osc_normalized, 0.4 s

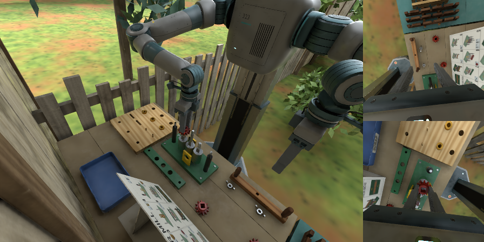R 470 -16 150, 0 0 -100, -97 -24 0, 31. L 448 369 295, 0 -1 -100, 100 0 0, 70. Base. Camera 896 358 683, -55 -52 -66, -73 67 9

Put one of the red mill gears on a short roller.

[-0.002, -0.003, -0.130, 0.000, 0.000, 0.000, 0.67, 0.000, 0.000, 0.000, 0.000, 0.000, 0.000, -0.10, 0.000, 0.000, 0.000]
